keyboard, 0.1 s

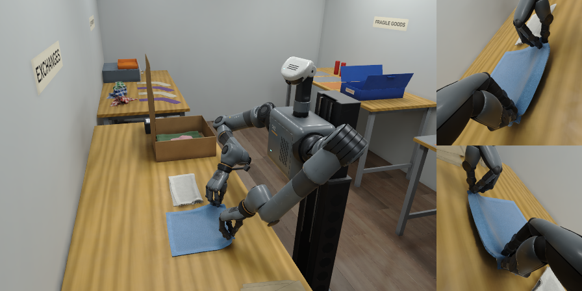R 9 806 1197, -1 100 -3, -64 -2 -77, 2, tips 16 36 124, 24 53 126, 6 55 125, -13 49 122. L 59 806 1003, -1 100 1, 92 1 -40, 0, tips 16 -40 123, 23 -47 124, 6 -52 126, -13 -47 121. Base. Camera 860, 1 41 91, 100 -1 0

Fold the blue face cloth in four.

R> d4 f4 w1 i1 x2 L> d4 f4 w1 l1
